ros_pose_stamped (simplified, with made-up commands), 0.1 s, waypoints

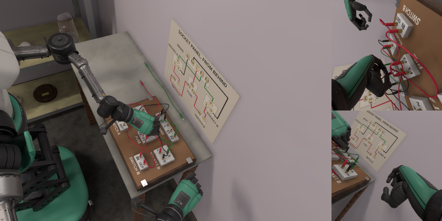R 568 -502 116, 52 24 -82, 74 34 58, 5, tips 18 32 106, 18 61 107, 7 44 74, -10 40 66, -22 39 60. L 586 -234 95, 75 19 -63, -25 97 -1, 0, tips 18 -37 105, 19 -54 107, 7 -45 63, -10 -43 56, -22 -41 51. Base. Camera 312 -644 900, 35 46 -82, 87 -48 10
right_pose: {position: {x: 0.5676, y: -0.5019, z: 0.1157}, orientation: {x: 0.515, y: 0.803, z: 0.255, w: 0.162}}
right_gripper: {position: 0.0052}
right_thumb: {thumb_x: 0.0175, thumb_y: 0.0324, thumb_z: 0.1062}
right_index: {index_x: 0.0183, index_y: 0.0613, index_z: 0.1074}
right_middle: {middle_x: 0.0066, middle_y: 0.0440, middle_z: 0.0742}
right_ring: {ring_x: -0.0095, ring_y: 0.0403, ring_z: 0.0665}
right_little: {little_x: -0.0215, little_y: 0.0389, little_z: 0.0599}
left_pose: {position: {x: 0.5863, y: -0.2337, z: 0.0949}, orientation: {x: -0.114, y: 0.895, z: 0.050, w: 0.428}}
left_gripper: {position: 0.0000}
left_thumb: {thumb_x: 0.0178, thumb_y: -0.0368, thumb_z: 0.1053}
left_index: {index_x: 0.0190, index_y: -0.0541, index_z: 0.1074}
left_middle: {middle_x: 0.0067, middle_y: -0.0455, middle_z: 0.0626}
left_ring: {ring_x: -0.0105, ring_y: -0.0433, ring_z: 0.0555}
left_little: {little_x: -0.0219, little_y: -0.0414, little_z: 0.0508}
base: {forward: 0.0000, left: 0.0000, turn_left: 0.000}

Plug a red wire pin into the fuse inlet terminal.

right_pose: {position: {x: 0.5679, y: -0.5021, z: 0.1162}, orientation: {x: 0.517, y: 0.801, z: 0.253, w: 0.161}}
right_gripper: {position: 0.0062}
right_thumb: {thumb_x: 0.0176, thumb_y: 0.0325, thumb_z: 0.1065}
right_index: {index_x: 0.0183, index_y: 0.0617, index_z: 0.1078}
right_middle: {middle_x: 0.0066, middle_y: 0.0440, middle_z: 0.0743}
right_ring: {ring_x: -0.0095, ring_y: 0.0403, ring_z: 0.0666}
right_little: {little_x: -0.0205, little_y: 0.0387, little_z: 0.0595}
left_pose: {position: {x: 0.5862, y: -0.2332, z: 0.0921}, orientation: {x: -0.117, y: 0.895, z: 0.050, w: 0.428}}
left_thumb: {thumb_x: 0.0187, thumb_y: -0.0403, thumb_z: 0.1033}
left_index: {index_x: 0.0201, index_y: -0.0484, index_z: 0.1042}
left_middle: {middle_x: 0.0067, middle_y: -0.0456, middle_z: 0.0626}
left_ring: {ring_x: -0.0103, ring_y: -0.0428, ring_z: 0.0556}
left_little: {little_x: -0.0215, little_y: -0.0413, little_z: 0.0509}
base: {forward: 0.0001, left: -0.0001, turn_left: 0.000}
